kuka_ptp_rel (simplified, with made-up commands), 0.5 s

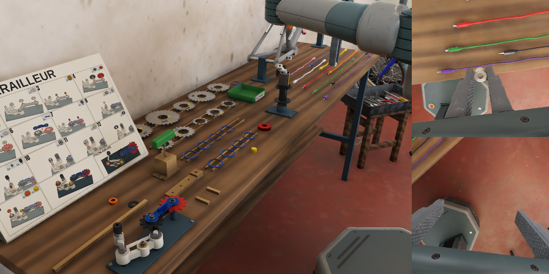R joints 121 95 -91 130 -72 114 -106, 327 -501 1009, 0 0 -100, -56 -83 0, 128. L joints 91 -6 -86 93 91 -94 111, 476 -176 898, 0 0 -100, 21 -98 0, 22. Torso joints 610. Base. Camera -215 1176 1323, 63 -62 -46, -70 -71 0

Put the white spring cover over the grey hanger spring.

R: PTP_REL {A1 0.10, A2 -0.23, A3 0.14, A4 0.31, A5 0.27, A6 0.07, A7 0.57}
L: PTP_REL {A1 -0.01, A2 0.33, A3 0.09, A4 0.48, A5 -0.01, A6 0.03, A7 0.15}
L: GRIP(18.7)
SET_base({forward -6.4, left 32.1, turn_left 6.59})
